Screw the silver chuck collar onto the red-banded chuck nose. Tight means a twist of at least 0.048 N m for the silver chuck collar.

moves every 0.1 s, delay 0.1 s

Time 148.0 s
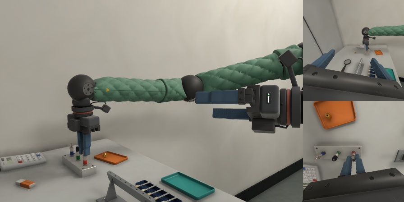C509 R444577461500600500573500432013e544530541 L526522379412507546545540580110e678507282

R502498501500552500500
R502498501500551500500
R502498501500551500500e502507482
R502498501500552500500
R502498501500550500500
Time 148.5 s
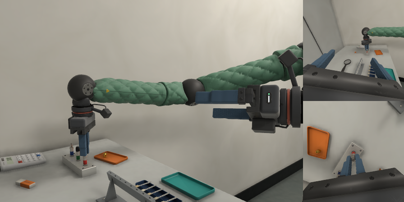C509 R444577461500600500473500404013e545535538 L526522379412507546545540580110e678507282

R502498501499551500500
R502498501500552500500
R502498501500551500500e502506481
R502498501500552500500
R502498501500551500500
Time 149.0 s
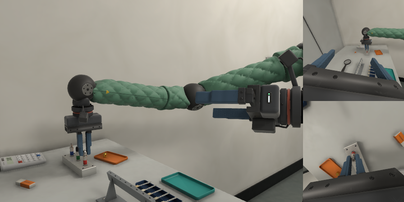C509 R444577461500600500408500460013e547538536 L526522379412507546545540580110e678507282

R502498501499551500500
R502498501499551500500
R502498501500552500500e503505480
R502498501500540500500
R502498501500518500500
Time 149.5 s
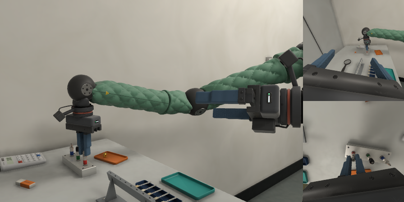C509 R444577461500600500415500553013e548543532 L526522379412507546545540580110e678507282

R502498501500504500500
hold
hold
R502498501500500500510
R502498501500500500508
hold
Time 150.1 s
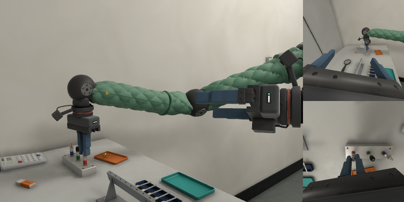C509 R444577461500600500421500561013e549544530 L526522379412507546545540580110e678507282

hold
hold
hold
R501498501500488500500
R501498501500467500500
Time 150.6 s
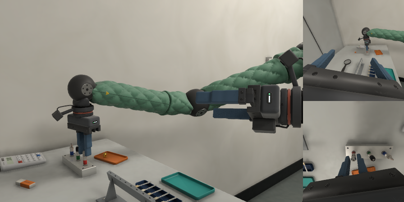C509 R444577461500600501416500554021e549544531 L526522379412507546545540580110e678508282

R501498502500453500500
R501498502499449500500
R501497501499450500500e496490495
R501497501500450500500
R501499500500450500500
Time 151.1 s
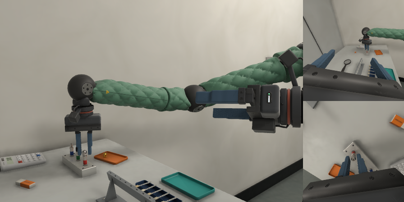C509 R444577461500600500407500464021e547539535 L526522379412507546545540580110e678508282

R501498501500450500500
R502498501500449500500
R502498501499449500500
R501498501499448500500
R501498501500450500500e498492491
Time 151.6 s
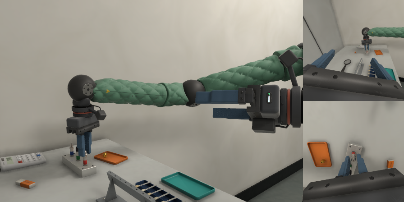C509 R444577461500600500477500403021e545534539 L526522379412507546545540580110e678508282

R501498501500449500500
R501498501500449500500
R501497501499449500500
R502498501499448500500
R501498501500450500500
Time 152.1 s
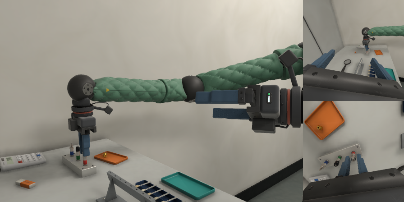C509 R444577461500600500568500427021e544530541 L526522379412507546545540580110e678508282

R501498501500449500500e498493489
R502498501500450500500
R502499501500448500500
R501498501499450500500
R501498501499449500500
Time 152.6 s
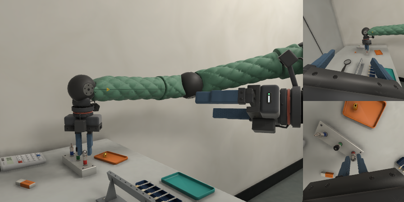C509 R444577461500600500600500507021e543527542 L526522379412507546545540580110e678508282

R501498502500449500500e499496488
R501498501500449500500
R502498500500449500500
R501498501500449500500
R501498501500450500500
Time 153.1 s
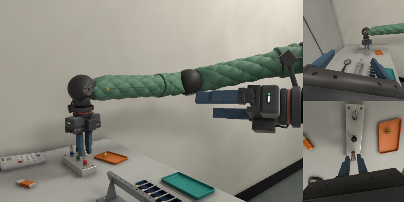C509 R444577461500600500550500587021e543523543 L526522379412507546545540580110e678507282

R501498501500450500500
R502498501500461500500
R502498501500481500500e500502487
hold
hold
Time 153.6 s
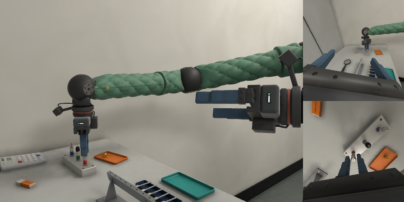C509 R444577461500600500487500599021e542521543 L526522379412507546545540580110e678508282

R501499501500500500500
hold
hold
R501498501500500500479
hold
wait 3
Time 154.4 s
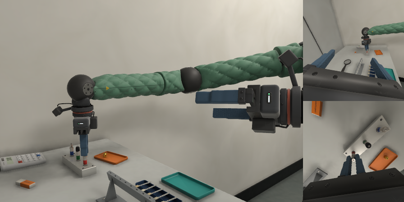C509 R444577461500600500487500599014e542521543 L526522379412507546545540580110e678507282

hold
R502498501500512500500
R502498501500533500500
R502498501500546500500
R502498501500550500500
R502498501500551500500
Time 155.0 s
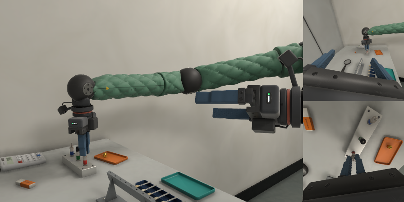C509 R444577461500600500530500596013e542522543 L526522379412507546545540580110e678507282

R502498501500550500500e501509484
R502498501500551500500
R502498501500551500500
R502498501500550500500
R502498501500551500500
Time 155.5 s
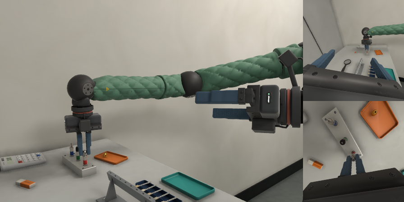C509 R444577461500600500598500520013e543526542 L526522379412507546545540580110e678507282

R502498501500552500500
R502498501500551500500e502508484
R502498501500550500500
R502498501500551500500
R502498501500551500500
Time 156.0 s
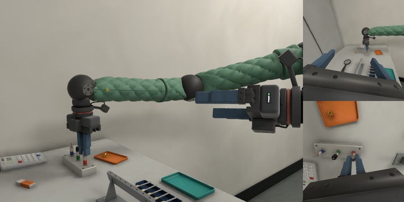C509 R444577461500600500577500437013e544530541 L526522379412507546545540580110e678507282

R502498501500551500500
R502498501500551500500
R502498501500551500500e502508482
R502498501500550500500
R502498501500551500500
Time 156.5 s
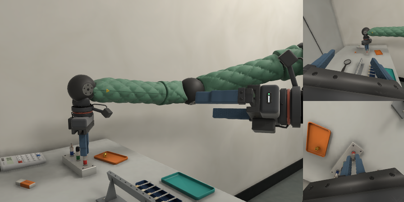C509 R444577461500600500491500400013e545534539 L526522379412507546545540580110e678507282

R502498501500550500500
R502498501500550500500
R502498501500550500500
R502498501500552500500e503506481
R502498501500551500500
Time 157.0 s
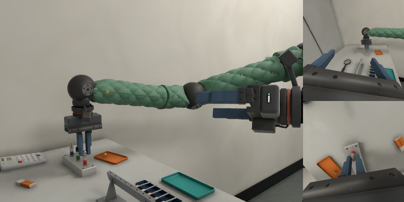C509 R444577461500600500412500452013e546538536 L526522379412507546545540580110e678507282

R502498501500550500500
R502498501499552500500
R502498501499551500500
R502498501500539500500e502503481
R502497501500519500500
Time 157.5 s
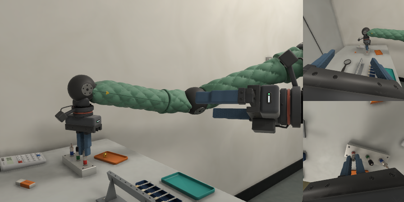C509 R444577461500600500411500546013e548543532 L526522379412507546545540580110e678507282

hold
hold
R502497501500500500510
R502497501500500500508
hold
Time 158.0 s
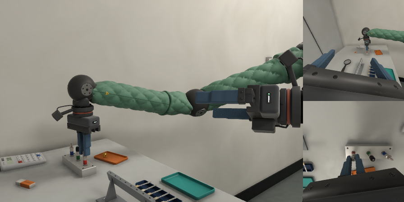C509 R444577461500600500420500561022e549544531 L526522379412507546545540580110e678507282

hold
R500499501500496500500
R501499501500478500500
R501498501500458500500
R501498502500450500500
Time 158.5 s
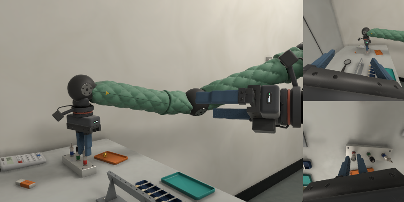C509 R444577461500600501412500548021e548543531 L526522379412507546545540580110e678508282

R501498501499450500500
R501497501499449500500
R501498501500449500500e497490494
R502498501500448500500
R502498500500450500500
